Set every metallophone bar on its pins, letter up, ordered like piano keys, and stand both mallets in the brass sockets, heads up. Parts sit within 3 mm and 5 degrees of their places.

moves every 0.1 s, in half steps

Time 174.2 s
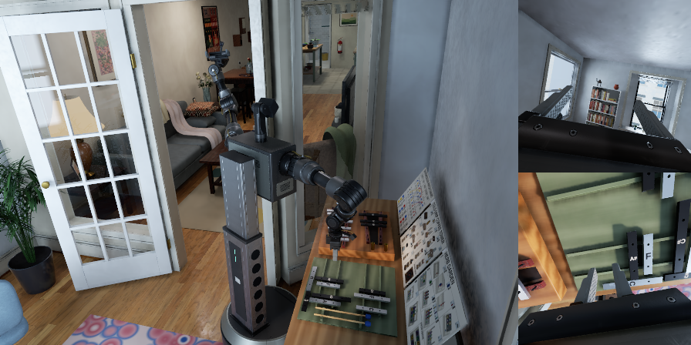C524 R573787618501600500475500403028e571674568 L433554812498467406400503501110e437638839

R452506393
R461504386
R465504383
R465504382
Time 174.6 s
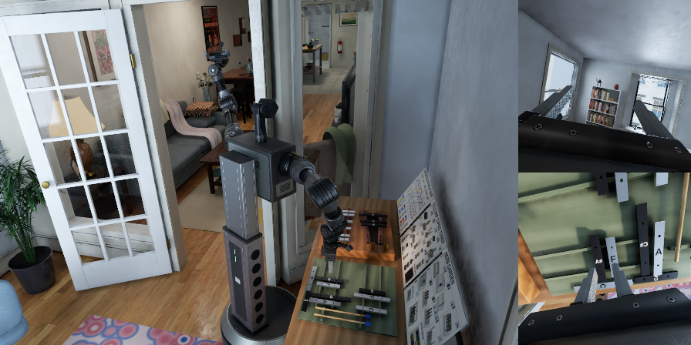C524 R565787596502600500475500403028e544666561 L432554812498467406400503501110e437639838

R468514389e449484497
R473534403e465512495
R479556425e490538493
R488570458e510558493
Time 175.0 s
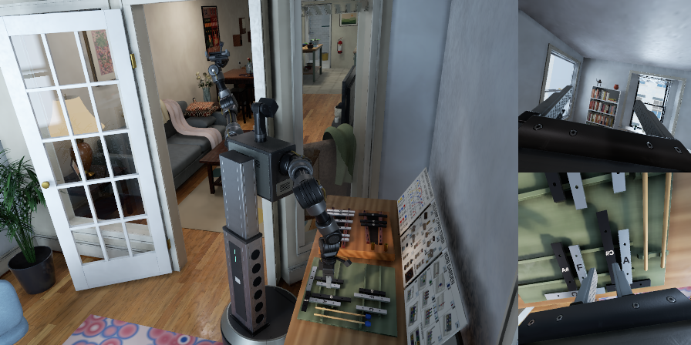C524 R559793577502600500476500403028e532668561 L432554813498467406400503501110e437638839

R496558485e507556494
R499534497e508538497
Re513512499
R497502501
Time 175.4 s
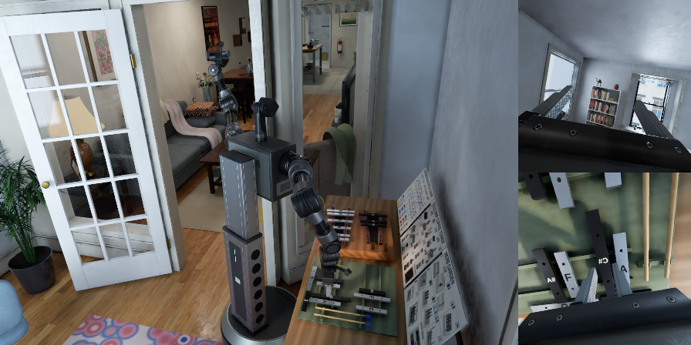C524 R559801575502600500476500403028e530675560 L433554812498467406400503501110e438638839

hold
hold
hold
hold
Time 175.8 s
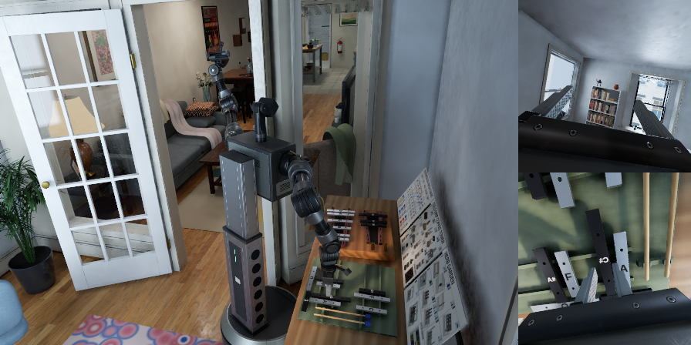C524 R559801575502600500476500403028e530676560 L433554812498467406400503501110e437638839

R498504499
R498504499
hold
hold
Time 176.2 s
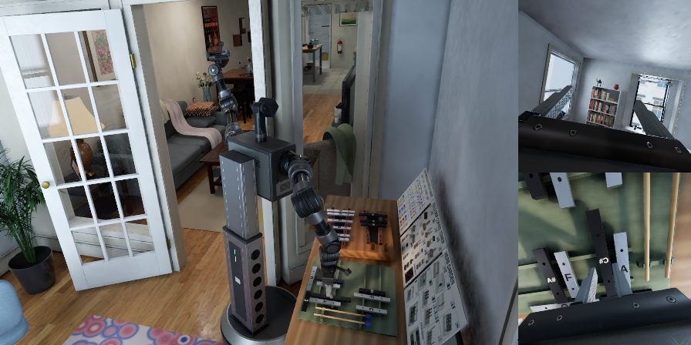C524 R559801575502600500476500403028e530676560 L432554813498467406400503501110e437638839

hold
hold
R498506499
R497510501500502500500e509514500 L495504496
R497514501e505522498
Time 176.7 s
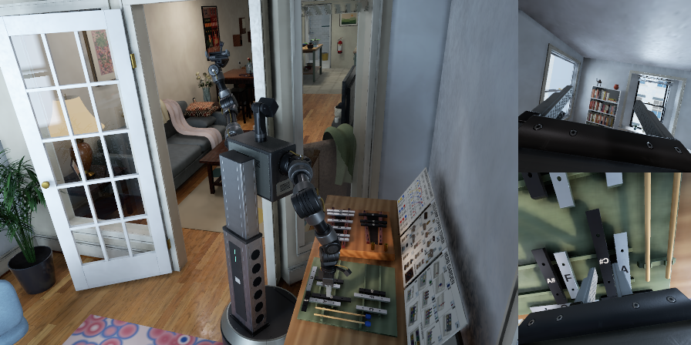C524 R559802575501600500475500403028e530677560 L433554812498467406400503501110e437638839

R496516498501502503500e506524501
R496516498501502503500e507522499
R498516499e509522500
R498514499e504520500
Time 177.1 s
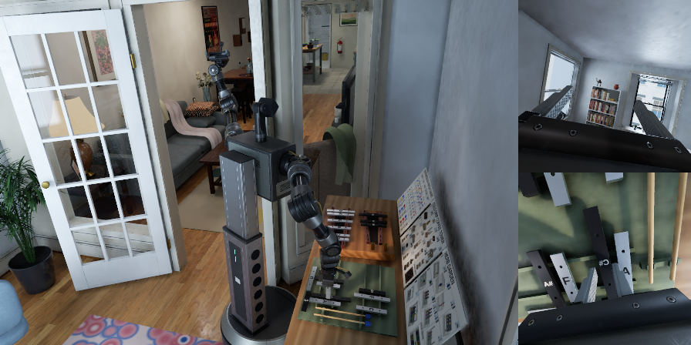C524 R559804576500600500474500403028e527681560 L432554812498467406400503501110e437638839

R498514499e504520500
R498514499e502524501
R498514499e504520500
R499514497e508522501
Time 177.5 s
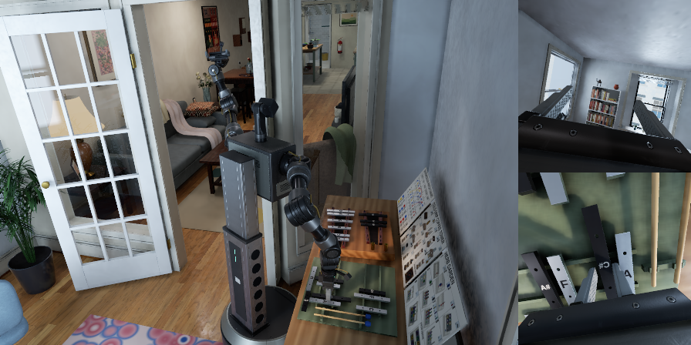C524 R559807576500600500474500403028e524686561 L432554812498467406400503501110e437638839

R498514499e504522502
R498514499e504522502
R498512499e508520501
R498508499e518510499
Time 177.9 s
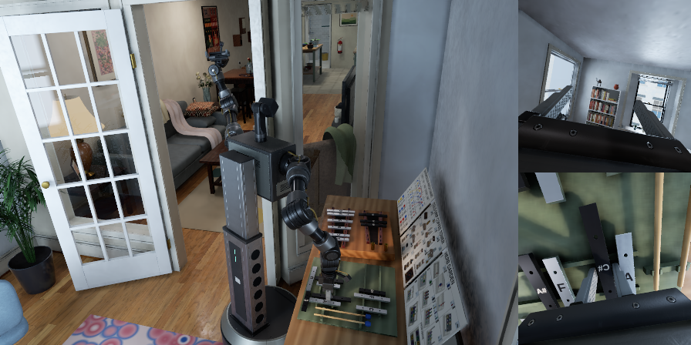C524 R559809575500600500474500403028e521690561 L433554812498467406400503501110e437638839

hold
hold
hold
R498502499500500500484
hold
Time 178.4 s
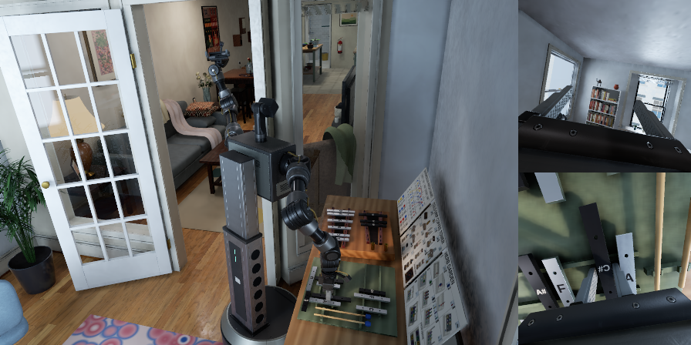C524 R559809576500600500474500403028e522690561 L432554812498467406400503501110e437638839

hold
hold
hold
hold
R498486499
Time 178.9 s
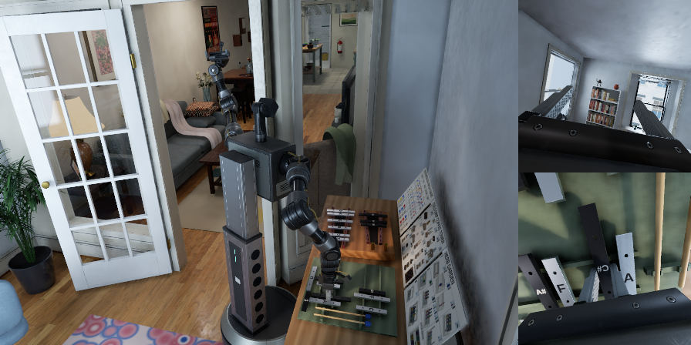C524 R559809576500600500474500403021e522690561 L432554812498467406400503501110e437638839

R498456499
R497422501
R498400504e510412498
R507404518500508500500
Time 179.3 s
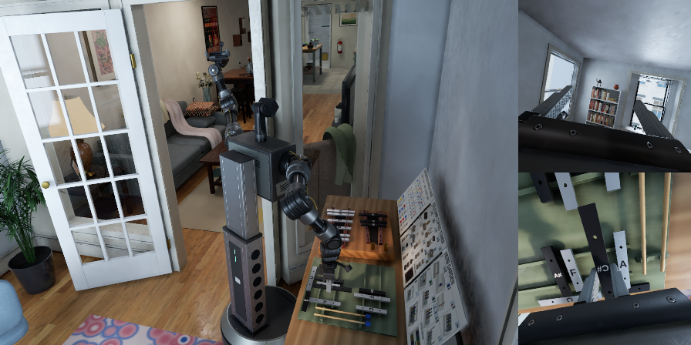C524 R559793576500600500474500404021e521677561 L433554812498467406400503501110e437638839

R521426540500520500500
R537458565502534501500
R547484580502548501500
R556498591500556500500
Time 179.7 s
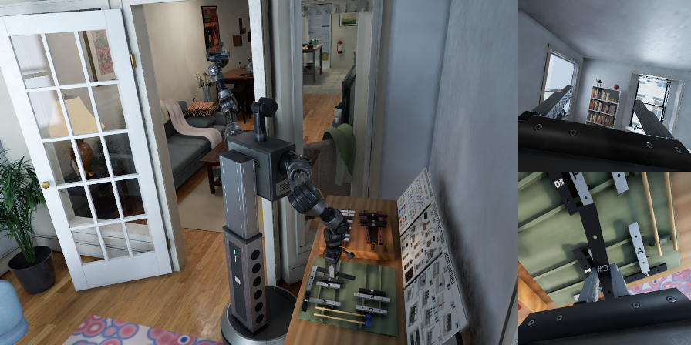C524 R567785589500600500450500413021e528671560 L432554812498467406400503501110e438638839

R557502598500556500500e643532505
R558500600501556498500
R558500600500556500500
R558502600502556501500
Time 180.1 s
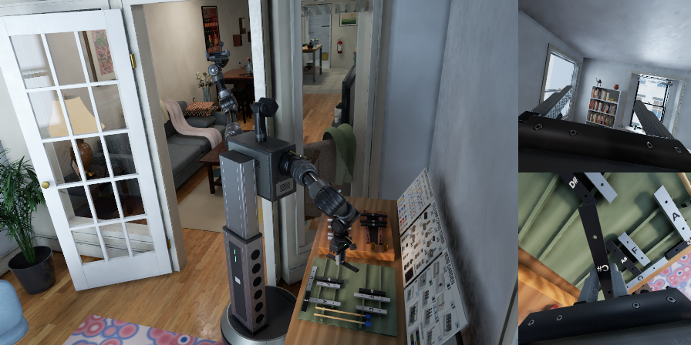C524 R579785609500600500421500438021e553676562 L432554812498467406400503501110e438638839

R560502601502556501500e680530563
R559502603500558500500e676534577
R558502600500558500500
R558502600500558500500
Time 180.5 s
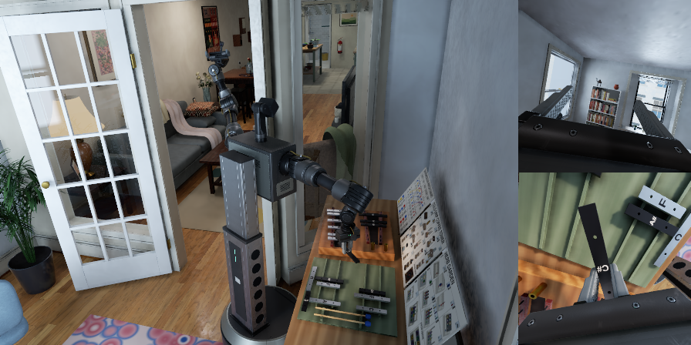C524 R592785629500600500404500473021e582681573 L433554812498467406400503501110e437638839

R558502600500558500500
R557500602500556500500
R560500601500556500500
R558502600500556500500
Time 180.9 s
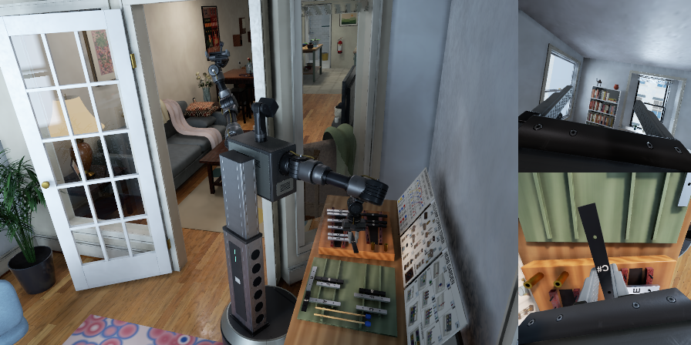C524 R604785650500600500401500511021e605685592 L433554812498467406400503501110e437638839

R558502600501558498500e587502620
R558500600501558498500e575498621
R560498601501558498500
R558500600500556500500
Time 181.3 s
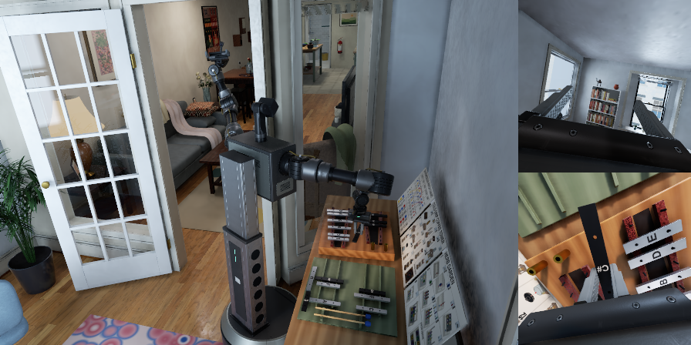C524 R616785670500600500412500548021e618685612 L432554812498467406400503501110e437638839

R559500603500556500500
R558500600500556500500
R558500600501556498500
R558500600501558498500e525506621
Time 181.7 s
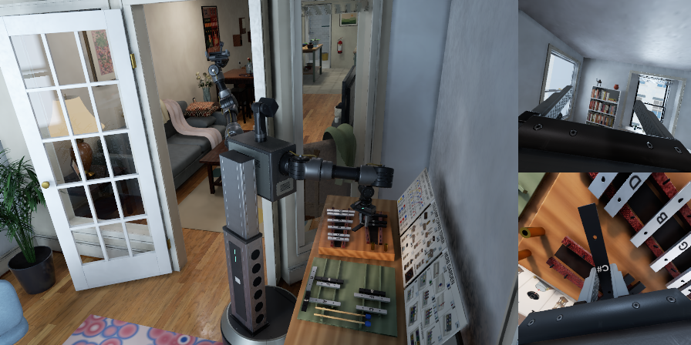C524 R629785690500600500437500578021e625687632 L433554812498467406400503501110e437638839

R557500602501556498500e519506625
R558498600501556498500e511510621
R559498603501556498500e505514627
R558500600500556500500e497516630
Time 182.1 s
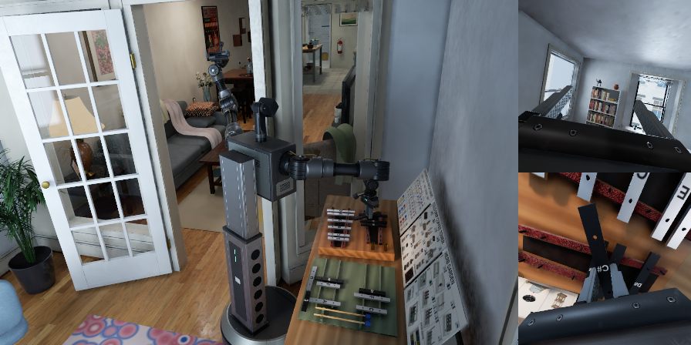C524 R641785711500600500472500596021e628687652 L432554812498467406400503501110e438638839

R558500600500556500500e487516637
R554500594501556498500
R548498587501558498500
R538508572501550498500
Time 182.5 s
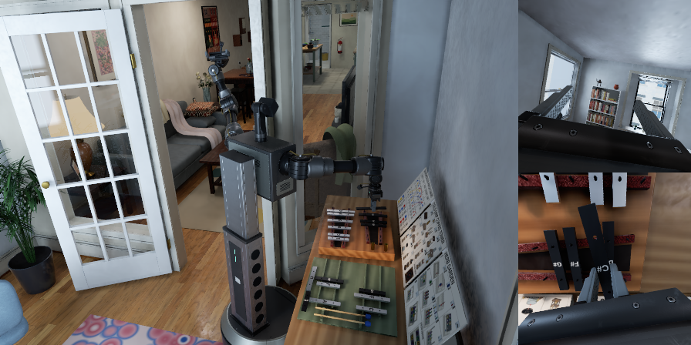C524 R652785729499600500510500599021e626690675 L432554813498467406400503501110e437638839

R531520558500538500500
R520534539498522499500
R507544518
R498538504
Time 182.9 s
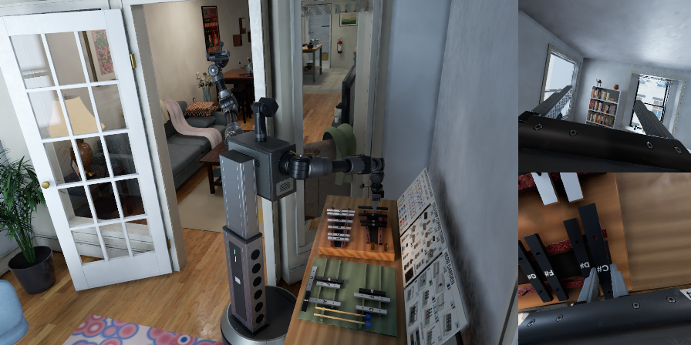C524 R657792738499600499524501597021e619696693 L432554813498467406400503501110e437638839

R493522492
R490504489500500500500
hold
hold
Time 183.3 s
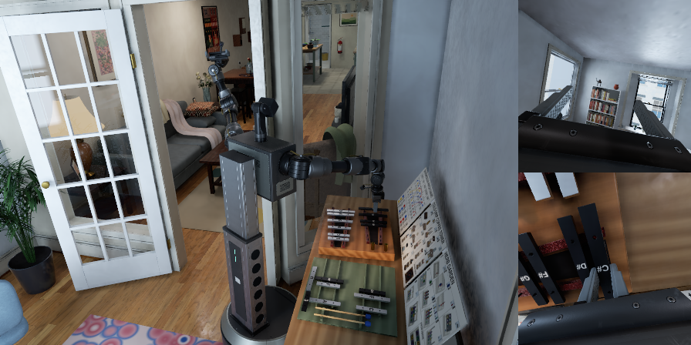C524 R658793738499600499524501597021e617698695 L432554812498467406400503501110e437638839

hold
hold
R483498488
hold
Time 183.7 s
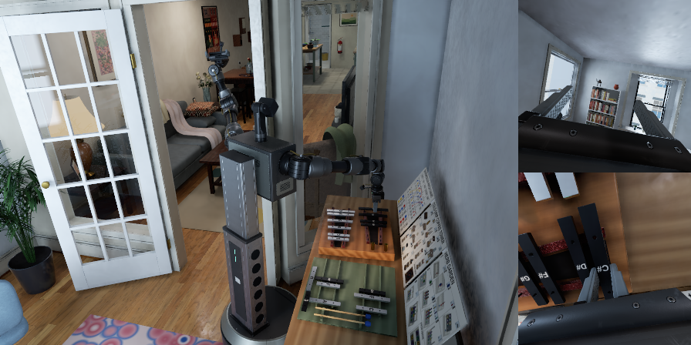C524 R658793738499600499524501597021e617698695 L432554813498467406400503501110e437638839

hold
R484500486
hold
hold
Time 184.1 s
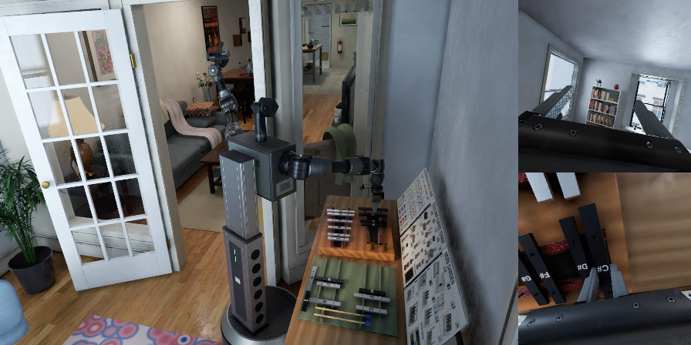C524 R657793738499600499524501597021e618698694 L432554813498467406400503501110e437638839

hold
R485504489
R483508488
R483512488
R485512489
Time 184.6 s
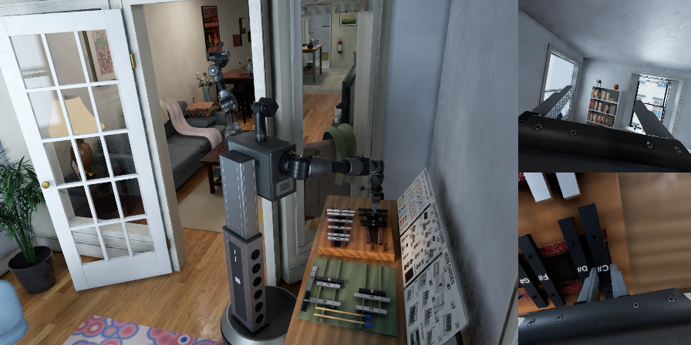C524 R657795738499600499524501597021e617699695 L432554813498467406400503501110e437638839

R485512489
R485510489
R485510489e476516533
R485510489
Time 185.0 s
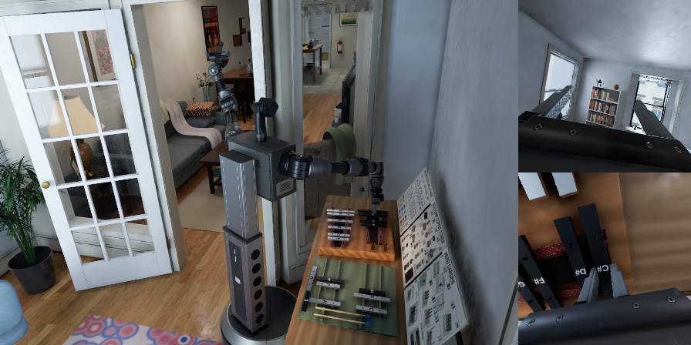C524 R657797738499600499524501597021e616701696 L432554813498467406400503501110e437638839

R485508489
hold
hold
hold
R484500486499502502510
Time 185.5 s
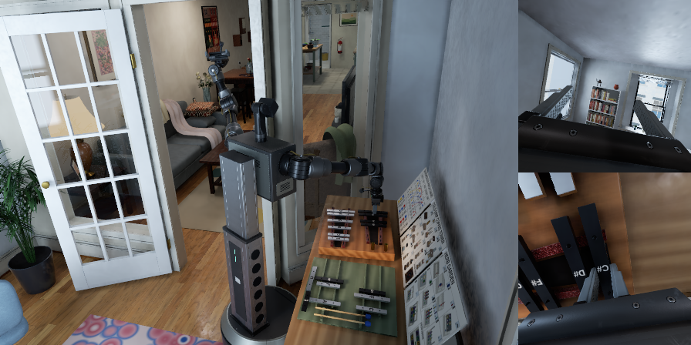C524 R657798738499600499524501597021e616701697 L432554813498467406400503501110e437638839

R484500486499502502507
R484500486500500500500
hold
hold
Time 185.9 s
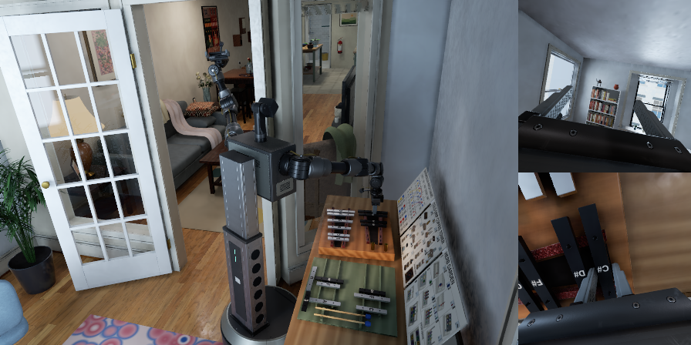C524 R657798738499600499524501597028e616701696 L432554813498467406400503501110e437638839

R486482487
R487452490
R481434478500496500500
R468436459500488500500
